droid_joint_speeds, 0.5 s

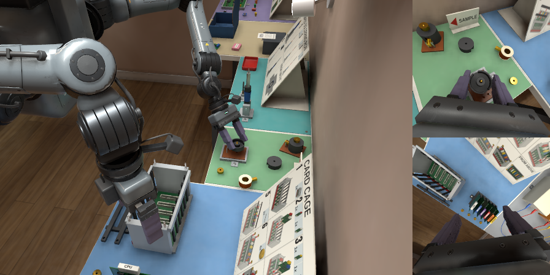R joints -14 131 19 115 -70 34 -96, 415 -402 330, 4 0 -100, 76 -65 3, 94. L joints 90 47 -124 113 -15 -27 -80, 524 121 61, 54 -41 -74, -61 -79 -1, 49. Torso joints 580. Base. Camera 625 -726 825, -18 73 -66, 98 21 -3

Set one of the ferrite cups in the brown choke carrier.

[0.00, 0.00, 0.00, 0.00, 0.00, 0.00, 0.00, 0.00, -0.06, -0.02, -0.01, -0.05, 0.06, 0.00, -0.05, 0.52, 0.000, 0.000, 0.000, 0.000]
